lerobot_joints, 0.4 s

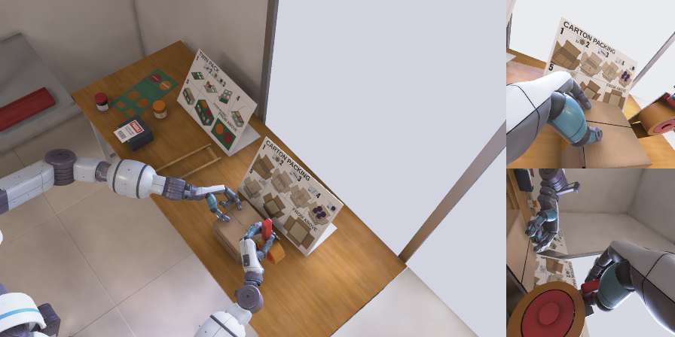R joints 63 49 -27 84 139 -30 -129, 916 -346 248, 92 22 -31, -1 82 57, 16, tips 8 39 151, 29 68 152, 7 81 157. L joints 88 22 -73 78 36 -23 98, 914 -154 125, 13 -86 -49, -99 -13 -4, 28, tips 25 -25 153, 22 -93 154, 9 -54 91. Torso joints 434. Base. Camera 369 -836 1828, 37 39 -84, 78 -63 5
{"right_j1.pos": 62.7, "right_j2.pos": 49.4, "right_j3.pos": -26.6, "right_j4.pos": 83.8, "right_j5.pos": 139.0, "right_j6.pos": -30.4, "right_j7.pos": -129.0, "right_grip.pos": 13, "right_thumb_x.pos": 7.6, "right_thumb_y.pos": 38.8, "right_thumb_z.pos": 151.4, "right_index_x.pos": 29.4, "right_index_y.pos": 68.4, "right_index_z.pos": 152.3, "right_middle_x.pos": 7.1, "right_middle_y.pos": 81.5, "right_middle_z.pos": 156.7, "left_j1.pos": 88.0, "left_j2.pos": 22.3, "left_j3.pos": -73.3, "left_j4.pos": 78.0, "left_j5.pos": 36.1, "left_j6.pos": -23.1, "left_j7.pos": 98.2, "left_grip.pos": 24, "left_thumb_x.pos": 24.8, "left_thumb_y.pos": -25.3, "left_thumb_z.pos": 153.2, "left_index_x.pos": 22.1, "left_index_y.pos": -93.2, "left_index_z.pos": 154.0, "left_middle_x.pos": 8.6, "left_middle_y.pos": -54.4, "left_middle_z.pos": 91.1, "t1.pos": 434.2, "forward.pos": 0.0, "left.pos": 0.0, "turn_left.pos": 0.0}

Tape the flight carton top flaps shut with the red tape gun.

{"right_j1.pos": 65.7, "right_j2.pos": 52.2, "right_j3.pos": -31.0, "right_j4.pos": 85.1, "right_j5.pos": 134.0, "right_j6.pos": -29.3, "right_j7.pos": -127.0, "right_grip.pos": 1, "right_thumb_x.pos": 33.7, "right_thumb_y.pos": 72.7, "right_thumb_z.pos": 139.4, "right_index_x.pos": 29.4, "right_index_y.pos": 59.3, "right_index_z.pos": 148.3, "right_middle_x.pos": 6.5, "right_middle_y.pos": 60.7, "right_middle_z.pos": 147.1, "left_j1.pos": 87.9, "left_j2.pos": 22.2, "left_j3.pos": -73.3, "left_j4.pos": 77.9, "left_j5.pos": 35.8, "left_j6.pos": -23.2, "left_j7.pos": 98.2, "left_grip.pos": 27, "left_thumb_x.pos": 21.2, "left_thumb_y.pos": -22.1, "left_thumb_z.pos": 152.8, "left_index_x.pos": 21.4, "left_index_y.pos": -95.1, "left_index_z.pos": 154.1, "left_middle_x.pos": 8.6, "left_middle_y.pos": -54.4, "left_middle_z.pos": 91.3, "t1.pos": 434.2, "forward.pos": 0.0, "left.pos": 0.0, "turn_left.pos": 0.0}
